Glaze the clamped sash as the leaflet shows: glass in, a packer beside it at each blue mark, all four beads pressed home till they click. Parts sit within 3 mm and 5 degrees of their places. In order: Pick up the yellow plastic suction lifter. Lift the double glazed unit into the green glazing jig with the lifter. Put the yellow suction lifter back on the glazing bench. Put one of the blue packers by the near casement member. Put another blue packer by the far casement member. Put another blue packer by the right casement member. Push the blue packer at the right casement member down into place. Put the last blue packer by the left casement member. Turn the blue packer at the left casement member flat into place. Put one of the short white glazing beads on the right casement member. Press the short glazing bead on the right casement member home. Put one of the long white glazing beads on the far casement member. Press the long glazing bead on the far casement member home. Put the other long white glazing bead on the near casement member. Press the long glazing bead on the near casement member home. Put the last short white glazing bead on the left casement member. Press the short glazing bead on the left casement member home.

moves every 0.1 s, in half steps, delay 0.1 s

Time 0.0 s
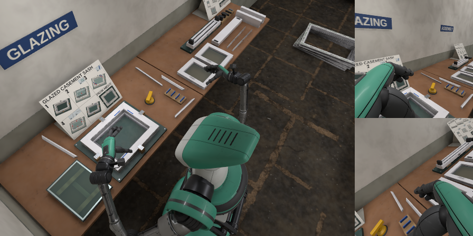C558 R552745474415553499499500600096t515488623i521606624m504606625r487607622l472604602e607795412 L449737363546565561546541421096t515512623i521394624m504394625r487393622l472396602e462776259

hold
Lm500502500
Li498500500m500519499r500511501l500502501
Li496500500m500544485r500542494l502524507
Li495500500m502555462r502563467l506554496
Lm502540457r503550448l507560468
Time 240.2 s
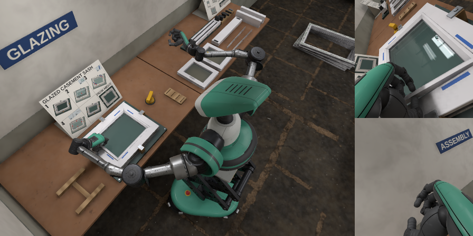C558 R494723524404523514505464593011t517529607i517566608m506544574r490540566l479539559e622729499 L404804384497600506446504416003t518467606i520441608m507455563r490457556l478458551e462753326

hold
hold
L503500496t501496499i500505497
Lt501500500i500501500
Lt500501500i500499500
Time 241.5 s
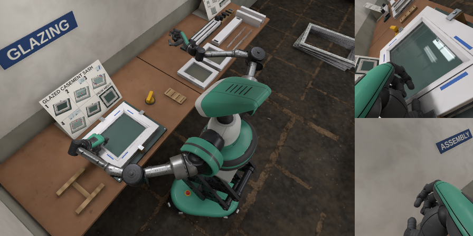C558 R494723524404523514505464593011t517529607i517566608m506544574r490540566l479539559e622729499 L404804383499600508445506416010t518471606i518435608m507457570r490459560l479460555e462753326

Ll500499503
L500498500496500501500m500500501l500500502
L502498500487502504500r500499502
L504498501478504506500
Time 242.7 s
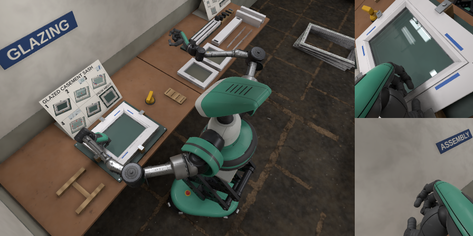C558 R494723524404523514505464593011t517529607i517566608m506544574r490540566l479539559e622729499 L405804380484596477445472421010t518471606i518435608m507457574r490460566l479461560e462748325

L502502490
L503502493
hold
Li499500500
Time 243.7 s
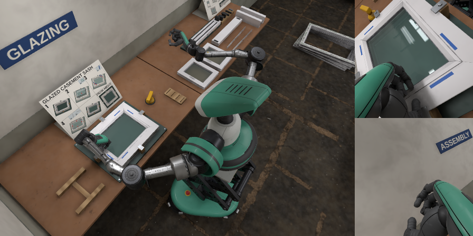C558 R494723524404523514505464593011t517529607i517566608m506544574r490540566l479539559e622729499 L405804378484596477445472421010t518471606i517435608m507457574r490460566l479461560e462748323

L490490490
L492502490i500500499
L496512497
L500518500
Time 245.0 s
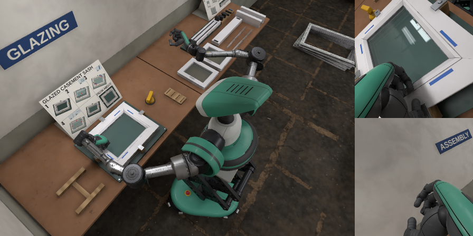C558 R495723524404523514505464593011t517529607i517566608m506544574r490540566l479539559e622729499 L404805378484596479445474421007t518471606i519440603m507457574r490460566l479461560e462749324

L496532491i496485511
Li496484511
hold
Li496482510
hold
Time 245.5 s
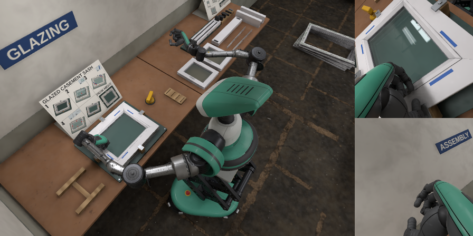C558 R495723524404523514505464593011t517529607i517566608m506544574r490540566l479539559e622729499 L404805377485597479445474421007t518471606i519440604m507457574r490460566l479461560e462749324

L494530489t499502500i496479510
L494508487t498508501i495471508
L493482482495500503500t498512501i495463505
L491450474502502511500t497515507i495457506
L490420459506504520500t498514510i499473506e515466442
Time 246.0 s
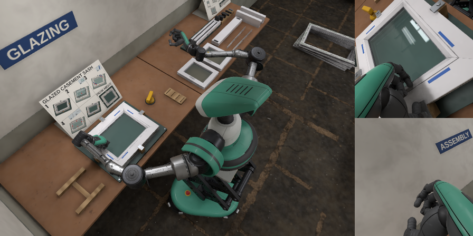C558 R494723524404523514505464593011t517529607i517566608m506544574r490540566l479539559e622729499 L404803375484596478445473421024t516478607i515421611m507457574r490460566l479461560e462748323

L486404438510504522500t498509509i501504507
L482414425510502522500i502518505
L478426416510502520500t500502502i501517503
L474432413510504520500t501501501
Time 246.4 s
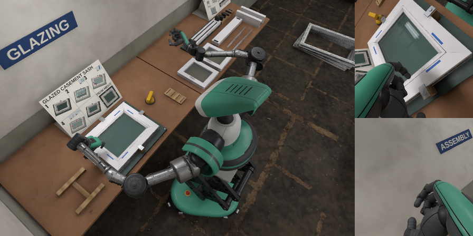C558 R495723524404523514505464593011t517529607i517566608m506544574r490540566l479539559e622729499 L400785364470594485447471420046t514492618i514406619m507457574r490460566l479461560e467742310

L474436413510504520500t501501500
L476438414508502520500
L479444420507502518500
L481454431507502516500
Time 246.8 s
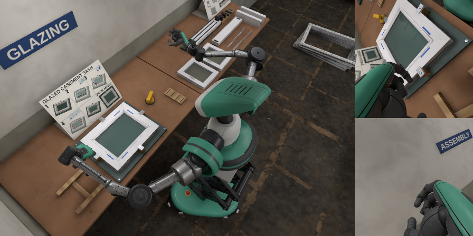C558 R494723524404523514505464593011t517529607i517566608m506544574r490540566l479539559e622729499 L394772346456589493450469419043t515493618i515414620m507457574r490460566l479461560e472740300

L484468448506502513500
L489478463504502509500
L493488482501500504500
hold
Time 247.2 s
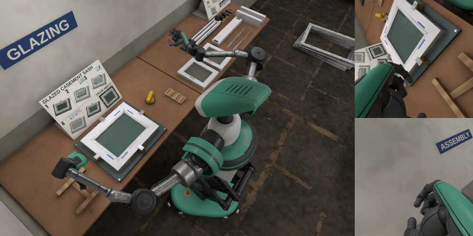C558 R494723524404523514505464593011t517529607i517566608m506544574r490540566l479539559e622729499 L390764335447585498452468419043t515493618i515414620m507457574r490460566l479461560e475738296

L500500500
hold
hold
hold
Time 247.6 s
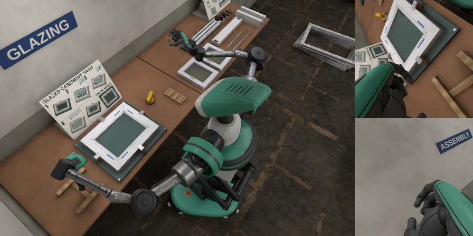C558 R494723524404523514505464593011t517529607i517566608m506544574r490540566l479539559e622729499 L390763334447585497452468418043t515493618i515414620m507457574r490460566l479461560e475738295

hold
hold
hold
hold
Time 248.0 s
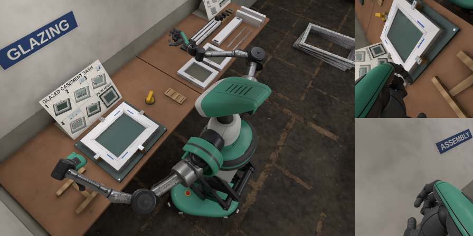C558 R494723524404523514505464593011t517529607i517566608m506544574r490540566l479539559e622729499 L390763334447585497452468418043t515493618i515414620m507457574r490460566l479461560e475738295

hold
hold
hold
hold
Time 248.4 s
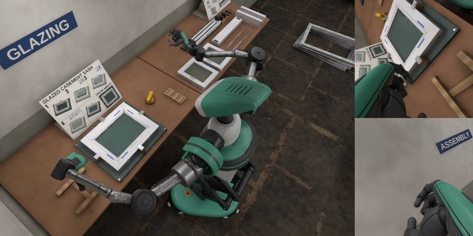C558 R494723524404523514505464593011t517529607i517566608m506544574r490540566l479539559e622729499 L390763334447585497452468418043t515493618i515414620m507457574r490460566l479461560e475738295

done
